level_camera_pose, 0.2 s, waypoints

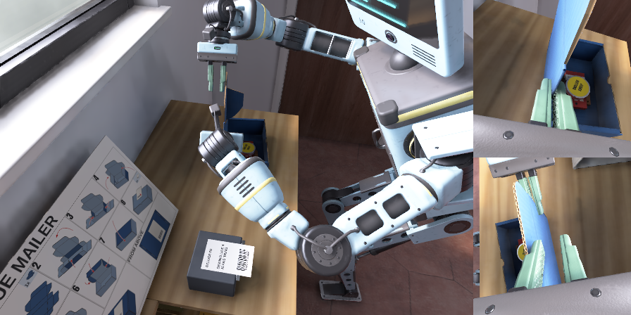R -41 455 763, -2 85 -53, -100 0 3, 21. L -14 565 670, 5 54 84, 100 1 -6, 4. Base. Camera 719, 3 70 72, 100 -4 0
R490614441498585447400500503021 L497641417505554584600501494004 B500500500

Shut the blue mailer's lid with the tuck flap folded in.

R495616437498585447400500503038 L497641417505554584600501494000
